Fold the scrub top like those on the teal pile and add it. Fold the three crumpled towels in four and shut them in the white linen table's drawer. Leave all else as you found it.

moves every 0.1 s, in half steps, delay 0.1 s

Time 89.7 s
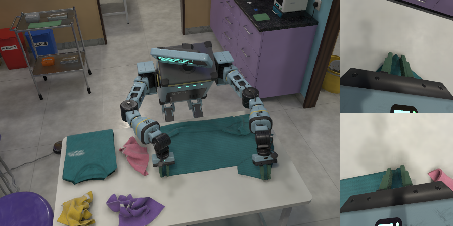C541 R482839521503598483401500483024e434787592 L611837511509585448402499483022e603790616

R506506500 L502506500500500500500
R506506500500500500494 L504506500500500500496
R506506500
R506506500500500500495 L504506500502500498496
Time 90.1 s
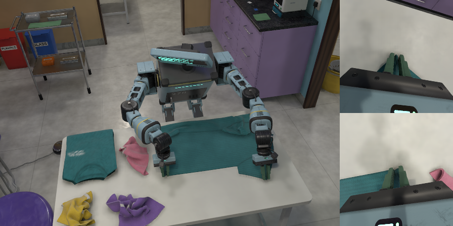C541 R483839521503598483401500483015e435787592 L611837511509584447401499483014e604790616

R506506498
R506506498500500500497 L504506498500500500497
R506506500 L504506498500500500500
R504506500 L504506500
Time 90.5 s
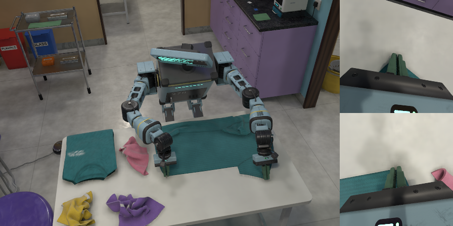C541 R484839521503598482401500483006e435787592 L611837511509585447401499483005e603790616

R504506500
R506506500 L504506500
hold
hold
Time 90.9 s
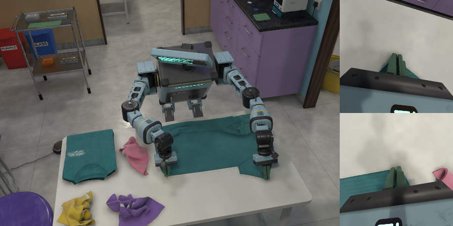C541 R485839522503598482401500483006e436787592 L611837511509585447401500483005e604790616

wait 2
R500502500 L502500502
R500496502500500498500 L502492506502500500500
R500490504498500498500 L501478510504500500500
R500482504494500500500 L497466514
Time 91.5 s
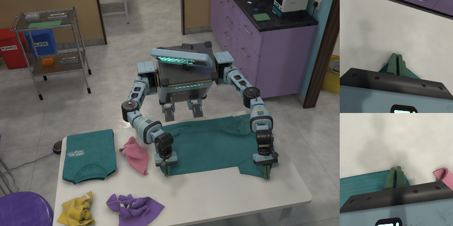C541 R485838522503598483401500483006e435787592 L612836511509585448401500483005e605789617

R500478504494500500500 L497462516502500500500
R500478506496500500500 L499468516504500500500
R500482504498500500500 L499472512
R500488502498500500500 L497482508502500500500
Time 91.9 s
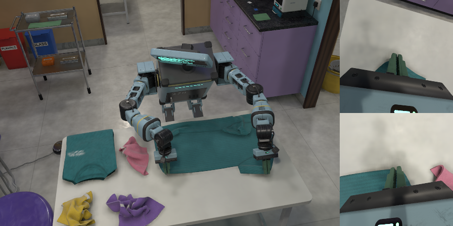C541 R485834523503598479401500483006e432785593 L611829514509586450401500483005e609785619

R500494502 L500490504
hold
hold
hold
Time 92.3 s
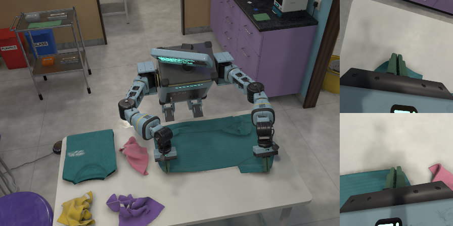C541 R485832523504598478401500483006e431784593 L611826516508586451401500483005e610783619

hold
L500500500
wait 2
R500496506498500500500 L499490510
R499490512496500498500 L496478520502500500500
R497482518496500498500 L497466532e534466521
R496480520494500500500 L495456538502500500500e538464525
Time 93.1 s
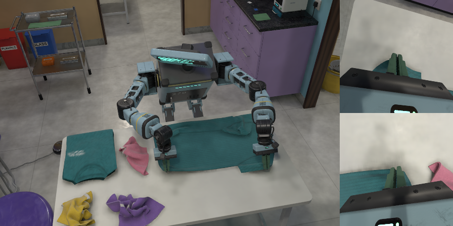C541 R485831525504597476401500483006e430784593 L610823518508587451401500483005e613782621

R496480522494500500500e473484512 L494454544e538466531
R496482524494500500500 L494456544504500500500
R496478522494500498500 L494452544
R496482522496500500500 L492454544504500502500
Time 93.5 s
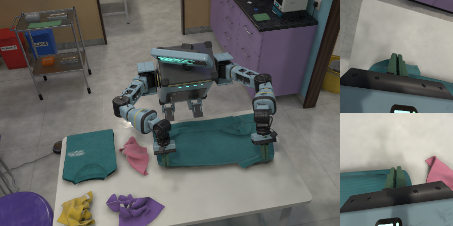C541 R484827529505596472401500483006e424781596 L609815526509587452401500483005e621774627

R496484524496500500500 L492460550
R498488524494500500500 L492470554502500500500
R496490524494500500500 L493474558
R498492522494500498500 L491474557502500500500e531478537
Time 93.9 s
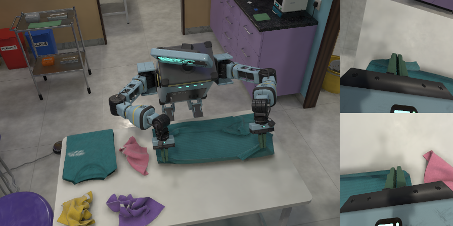C541 R483823535505594468401500483006e419780598 L607806538508588453401500483005e628769634

R498492522496500498500 L491476559
R496492522496500500500 L491476559
R496492522496500500500 L493478560502500500500
R496492522494500500500 L491478557
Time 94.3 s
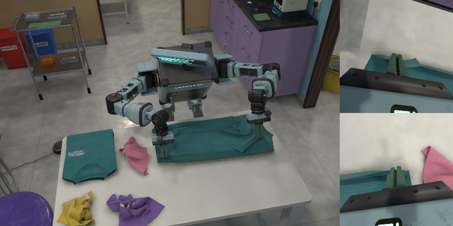C541 R482822540506593464401500483006e414779600 L605800551508588454402500483005e635766642

R496492524494500500500 L489476557e524502528
R496494524494500500500 L489480559504500500500e524506528
R498498522496500500500 L491494557
R498502520496500498500 L491510555
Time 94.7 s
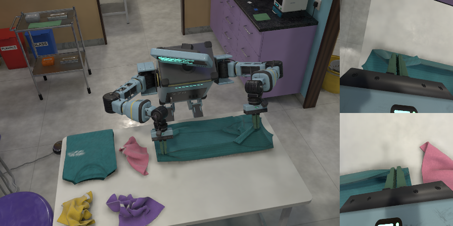C541 R481820545507591460401500483006e410779602 L602796564508589455401500483005e640766649

R498506520494500498500 L491522557e526522526
R496510522494500500500 L491526557e526530524
R496510522494500500500 L493528558502500502500e524522528
R496510520494500500500 L491530555
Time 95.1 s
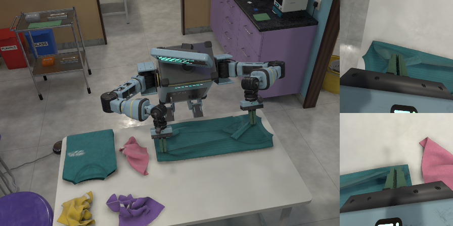C541 R481822549508590456401500483006e406780604 L600801576508589455401500483005e645770655

R496510520494500500500 L491530557502500500500
R498510522494500500500 L491530557
R498510520494500500500e487500509 L492530554502500500500
R497512518494500500500e485502511 L492534552
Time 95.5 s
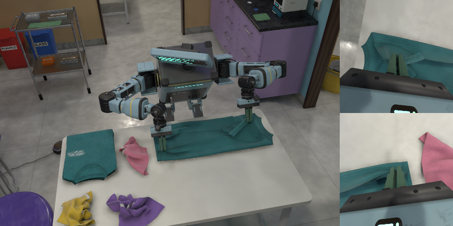C541 R480824554508587452401500483006e403781606 L598807588508589456402500483005e650773662

R497514518494498500500e489504509 L494540550502500500500
R497516516494500500500 L494544546
R499518516494500498500 L492546544504500500500
R499520516494500498500 L492548544
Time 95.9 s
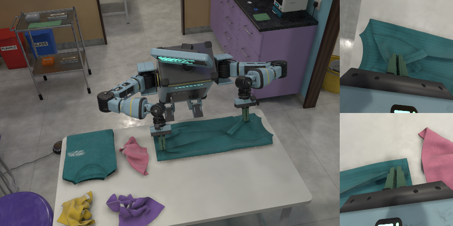C541 R479827557509585448401500483006e400782608 L596816599508590457402500483005e653777667

R497518514494500500500 L492546544
R497516514494500500500 L495544542
R499514512496500500500 L495536536502500502500
R499510508498500500500 L496528526
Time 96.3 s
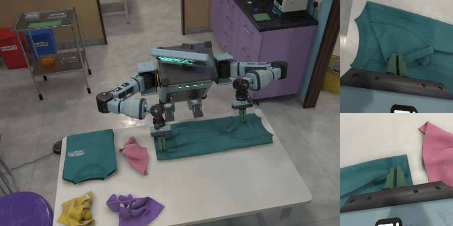C541 R479831560510582444402500483006e398784610 L595826607508590458402500483005e655781671

R500504504 L497514514
R500502502
L500500500
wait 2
R496500500500500500506 L500500500500502500507
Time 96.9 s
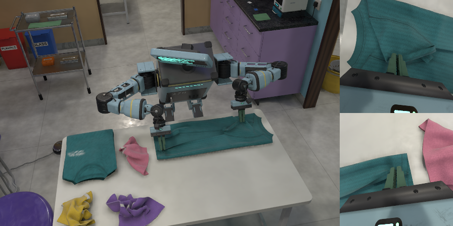C541 R479831561510582444401500483006e398785610 L594828610507591458402500482005e655783673

R494500500500500500517 L500500500500502500518
R492500499
R492500499500500500512 L500500500500498500513
R494500500
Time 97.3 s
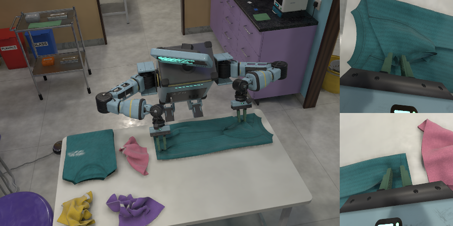C541 R478831561510582444401500483023e397785611 L594828610507591458401500483023e656783673

R494500500500500500511 L500500500500500500511
R494500498
R494500498
R496500500
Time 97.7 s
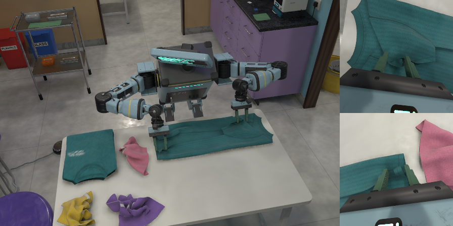C541 R476831561510582444401500483044e396786611 L594828610507591458402500483044e656783673

hold
hold
hold
hold
R499484508504500500500 L498482502504500500500e494482496
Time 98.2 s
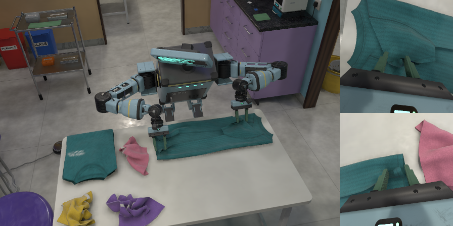C541 R476831561510582444401500483044e395786612 L594828610507591458401500483044e656783673

R499466518510500501500 L498464504510500501500
R498446530516500503500 L494446504516500501500
R501440536520498504500 L486442497520498502500
R517454534520492504500e521460492 L468456473518494503500
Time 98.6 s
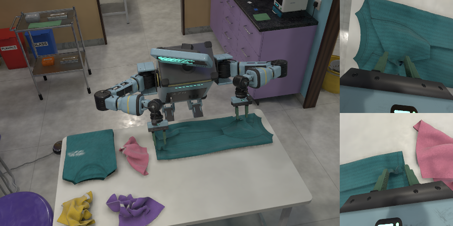C541 R475823565509587451402500483044e396782612 L593820610506594466402500483044e654779671

R534474529518488505500e532466480 L450476448512488503500
R542484523516488505500 L443488435510486503500
R544484526514488505500 L441490433510486505500
R542484527514486505500 L441488435508486505500
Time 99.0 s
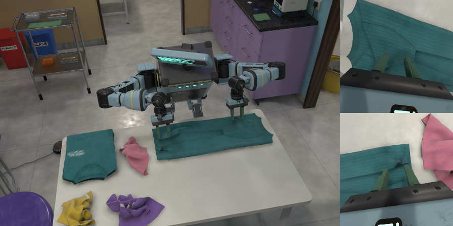C541 R482817571509592463403499475044e401776609 L583814599506597476403499475044e646771655

R542484527514486505500 L441488437508486503500e439476433
R542484525514486505500 L441488437508488503500
R542484525516486505500 L441488435508488503500
R542484525516488505500 L443488435508486505500
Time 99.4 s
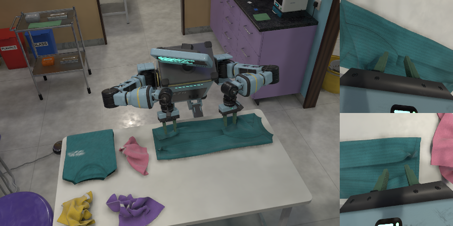C541 R490814577508596472406498466044e409772604 L572812587505598482406499466044e633767640

R542484525514488505500 L443488435508486505500
R542484527514486505500 L443488435508488505500
R540484527516486505500 L441488437508488503500e415492455
R540484525516488505500 L441488435508486503500e409494459
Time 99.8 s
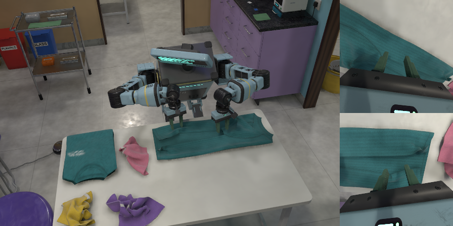C541 R500810584505599484411498455044e419769600 L559809571503600490410498456044e617766627

R540484525514488505500 L441488435508486503500e405498464
R538484525512488505500 L445490439506488502500
R536484523512488505500 L448488444506488502500
R530488521512490503500 L456490450506490502500
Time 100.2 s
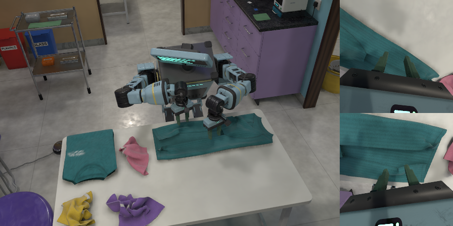C541 R508807589502600495415499447044e429767597 L547806558502600497415500447044e596765618

R525490516510492503500e528486498 L465492459504492502500
R515494509e518490499 L480496476
R506496504502498500500 L493498491
hold
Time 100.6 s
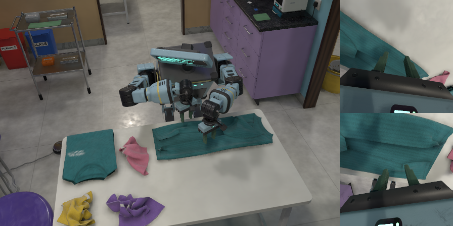C541 R512805592500600500418500443044e436764596 L540805550500600500418500443044e578767615

L500500498500500500500
hold
L500500500
hold
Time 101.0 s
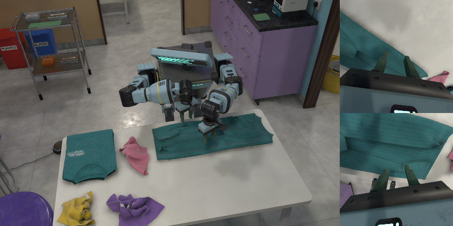C541 R512805592500600501418501443044e436765596 L540805550500600500418500443044e577767615

B500500495
B500500482
R500500500 B500500466
B500500452
